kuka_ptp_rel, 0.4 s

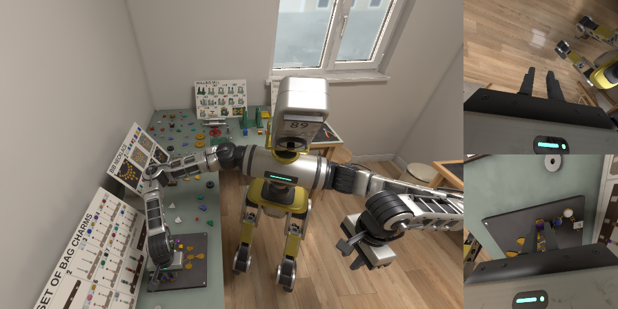R joints 67 62 -75 101 -101 87 15, 434 -316 48, 0 0 -100, 38 -93 0, 15. L joints 123 55 -90 115 120 -106 4, 340 213 317, 0 -1 -100, -87 -49 1, 24. Torso joints 380. Base. Camera 679 1 877, -74 -24 -63, -30 95 -1

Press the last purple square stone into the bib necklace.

R: PTP_REL {A1 -0.06, A2 0.19, A3 0.01, A4 0.43, A5 0.00, A6 0.00, A7 0.25}
R: GRIP(0.0)
